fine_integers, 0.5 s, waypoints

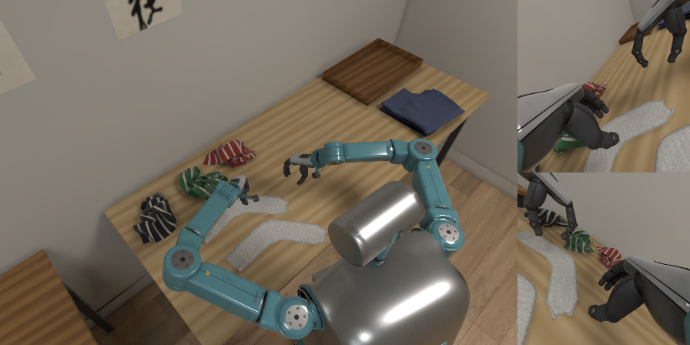R 593 -47 147, -1 22 -98, 93 36 7, 42, tips 15 18 124, 22 75 126, 4 76 125. L 599 150 146, -2 -23 -97, -92 39 -8, 42, tips 15 -19 125, 21 -75 126, 4 -75 125. Base. Camera -116 420 1223, 57 -26 -78, -43 -90 -2
59286,-4713,14723,-16791,-24842,-2667,4200,1491,1835,12421,2153,7505,12552,434,7564,12531,59890,15014,14594,16336,-25059,2749,4186,1479,-1861,12451,2134,-7549,12561,437,-7545,12500,0,0,0

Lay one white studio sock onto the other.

58532,-292,9516,-10009,-29638,-1612,4379,1489,1720,12421,2156,7691,12553,434,7689,12532,60113,27543,9472,8634,-30005,1670,4406,1471,-1699,12450,2135,-7672,12561,436,-7702,12509,-4,-5,2
